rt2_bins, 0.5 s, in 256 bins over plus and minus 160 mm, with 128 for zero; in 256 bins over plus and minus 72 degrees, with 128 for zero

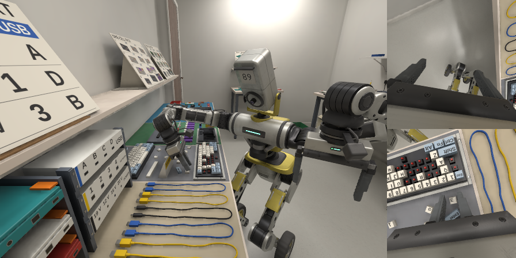R 441 -109 837, -28 33 -90, 76 65 0, 26. L 400 340 954, 0 0 -100, 19 -98 0, 110. Base. Camera 865 384 1239, -64 -68 -35, -72 69 -4

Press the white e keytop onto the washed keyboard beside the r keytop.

0 128 128 117 128 128 127 195 128 128 128 128 128 128 0 128 128 128
